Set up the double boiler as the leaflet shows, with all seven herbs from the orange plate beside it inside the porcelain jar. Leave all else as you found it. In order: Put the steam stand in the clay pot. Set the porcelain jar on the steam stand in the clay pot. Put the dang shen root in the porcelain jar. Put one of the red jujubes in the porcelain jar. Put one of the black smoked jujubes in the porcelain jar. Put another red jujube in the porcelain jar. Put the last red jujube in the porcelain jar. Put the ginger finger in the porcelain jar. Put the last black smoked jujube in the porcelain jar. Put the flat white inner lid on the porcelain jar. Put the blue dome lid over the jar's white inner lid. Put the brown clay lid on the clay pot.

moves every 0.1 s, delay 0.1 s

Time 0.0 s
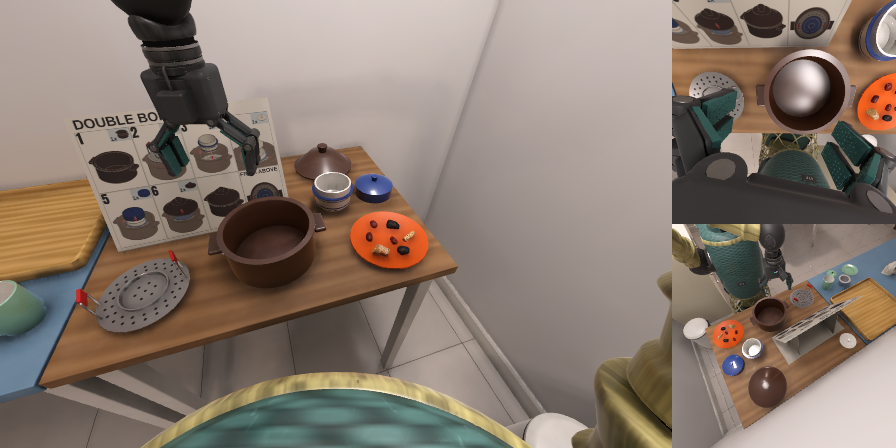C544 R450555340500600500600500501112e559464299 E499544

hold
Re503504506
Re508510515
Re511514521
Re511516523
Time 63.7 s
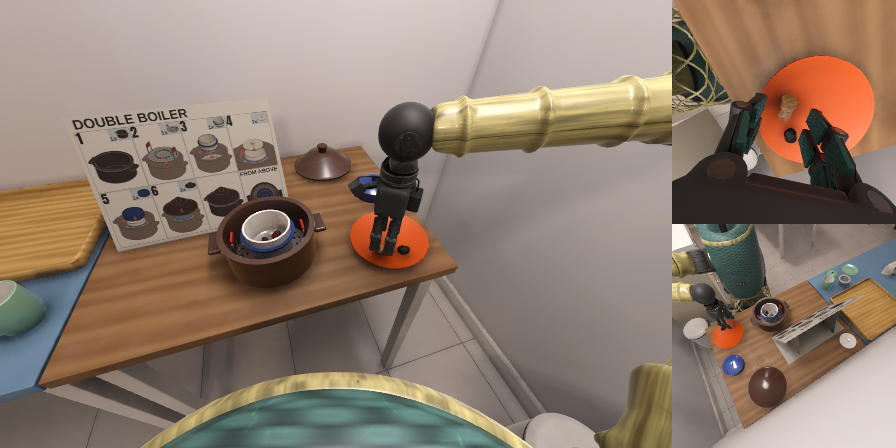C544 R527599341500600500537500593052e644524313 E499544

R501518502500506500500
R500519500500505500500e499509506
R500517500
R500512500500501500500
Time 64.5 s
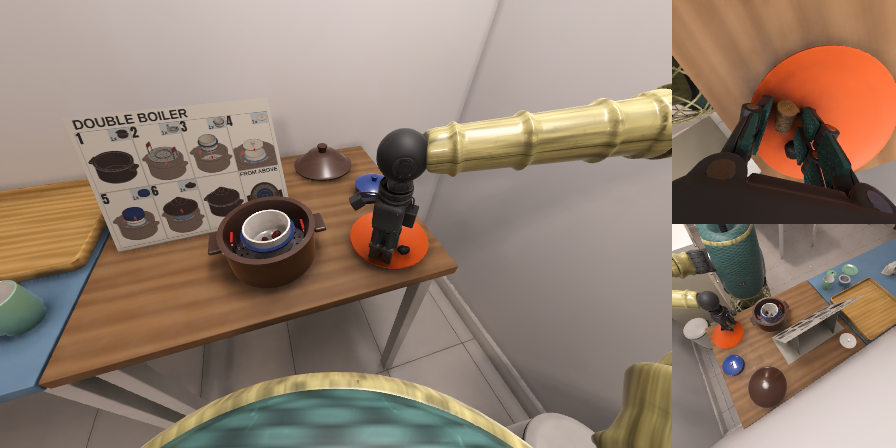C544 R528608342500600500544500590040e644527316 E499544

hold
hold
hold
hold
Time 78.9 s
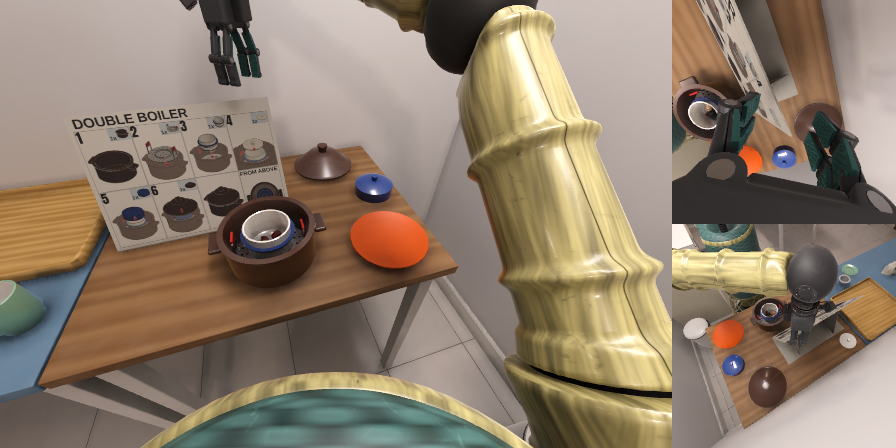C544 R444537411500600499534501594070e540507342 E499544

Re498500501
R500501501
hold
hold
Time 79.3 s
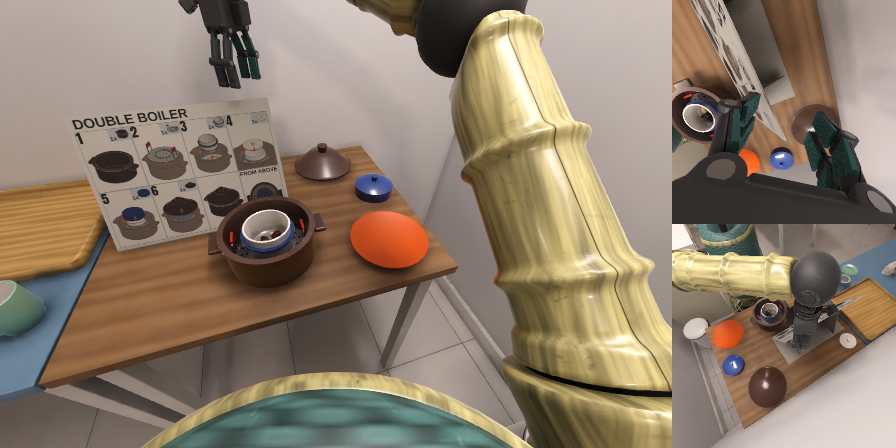C544 R444538412500600500534500594070e540507342 E499544

hold
hold
hold
hold
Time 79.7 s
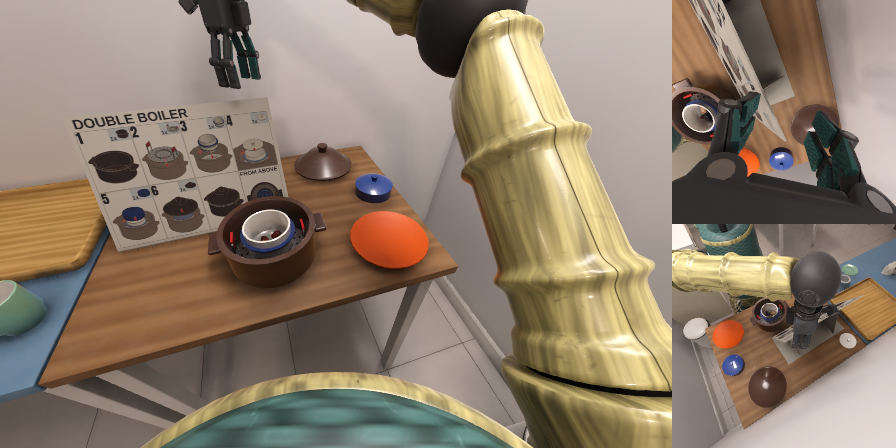C544 R444538412500600500534500594070e540507343 E499544

Re501498502
hold
Re502495502
R499501500e502495503
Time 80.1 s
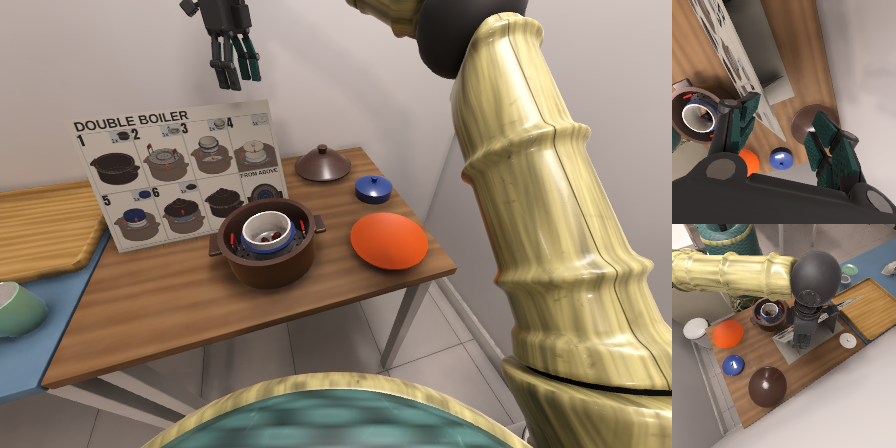C544 R444540412500600500534500594070e540508343 E499544

Re503493503
R500501500e503494503
Re504493502
Re504492503
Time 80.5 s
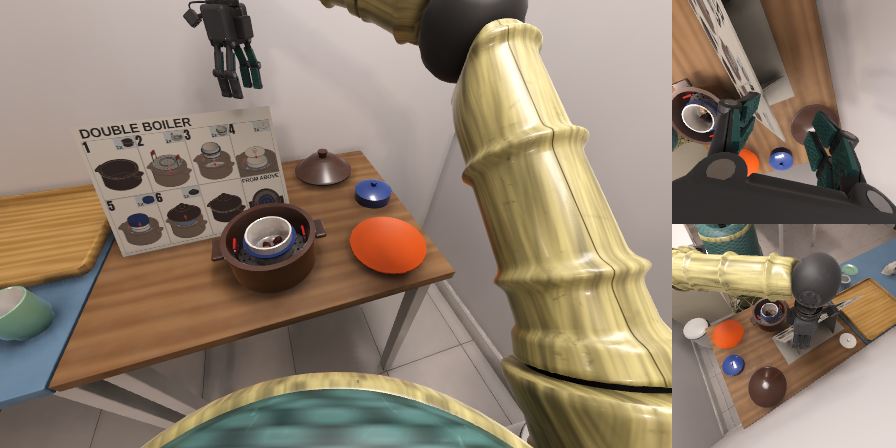C544 R444545412500600500534500594070e542510344 E499544

Re504491503
Re504491504
Re504490504
Re504489504
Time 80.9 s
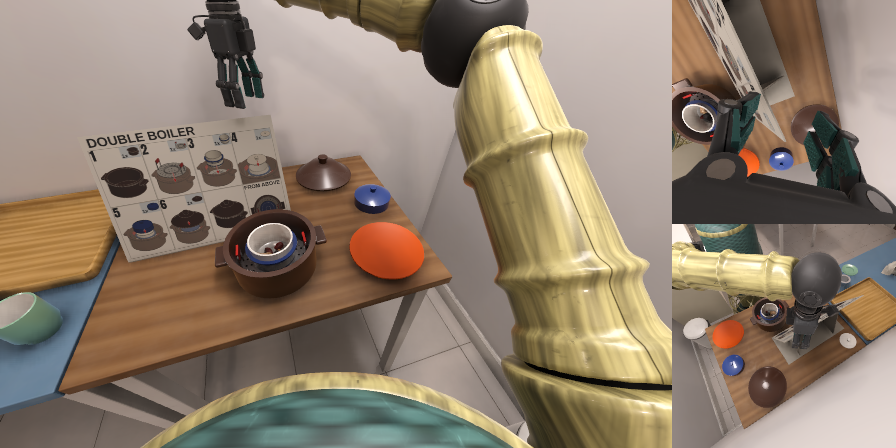C544 R444550412500600500534500594070e543511346 E499544

Re504489504
Re505489504
Re504488505
Re504488505
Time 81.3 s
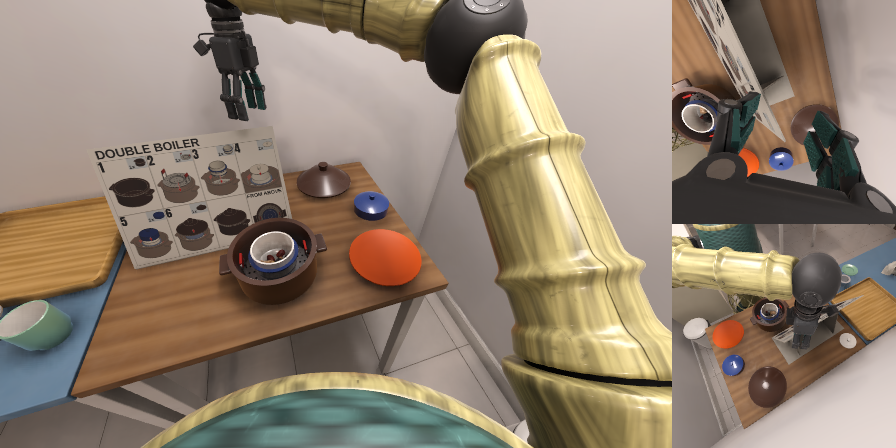C544 R444559412500600500534500594070e545515347 E499544

R499501499e504488505
Re504487504
Re504487504
Re504487504
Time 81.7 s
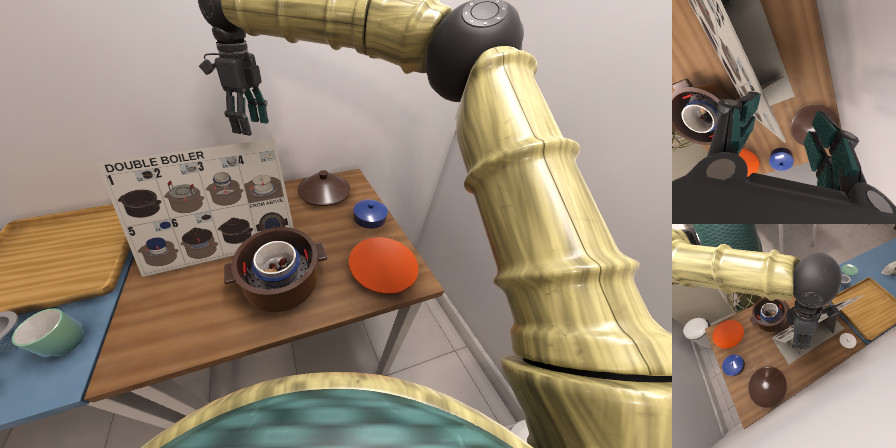C544 R444568412500600500534500594070e547518349 E499544

Re503487504
Re503488504
Re503488504
Re503488504
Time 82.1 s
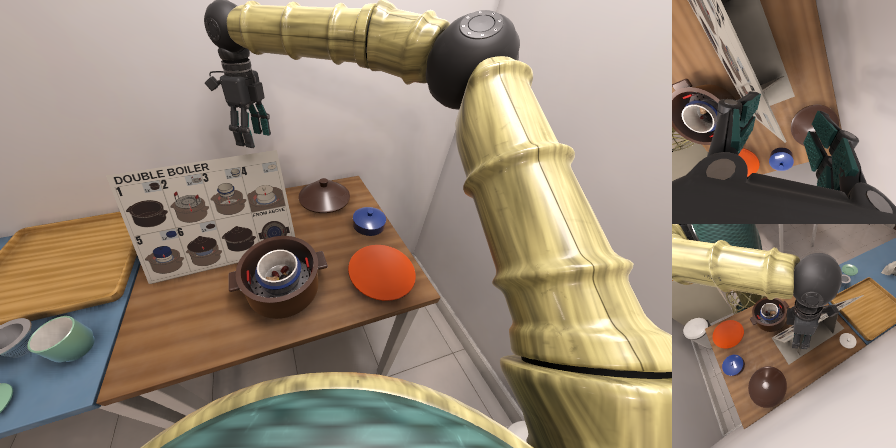C544 R444575412500600500534500594070e548521351 E499544

Re502488504
Re502488504
Re502488504
Re502488504
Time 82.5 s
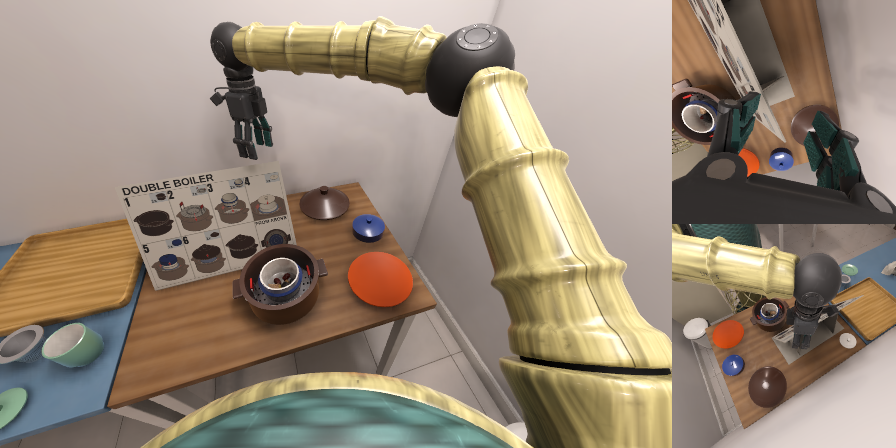C544 R444585412500600500534500594070e549525352 E499544

Re501488504
Re501488504
Re501489504
Re501489504
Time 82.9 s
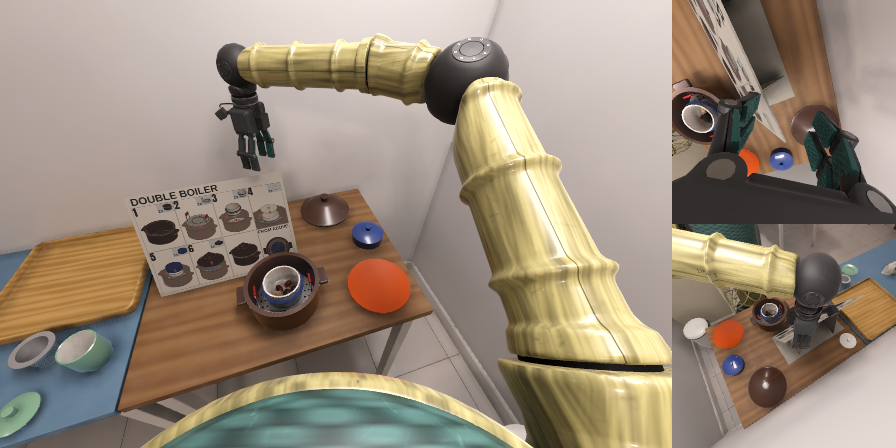C544 R444594412500600500534500594070e550529354 E499544

Re501488503
Re501489503
Re501490503
Re500490503
